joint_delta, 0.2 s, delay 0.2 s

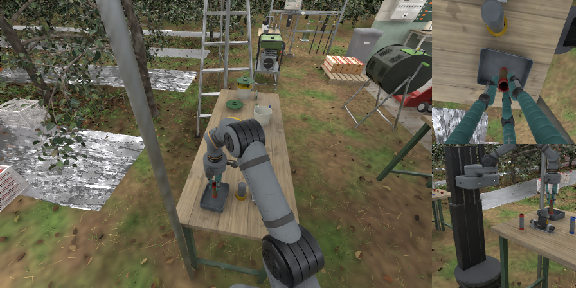R joints -17 -18 49 87 -13 51 -119, 560 295 105, 0 1 -100, -63 -77 -1, 26. Torso joints 825. Base. Camera 24 185 847, 74 15 -65, 19 -98 0

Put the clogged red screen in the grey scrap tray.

R502497520505509469509494 B500500500
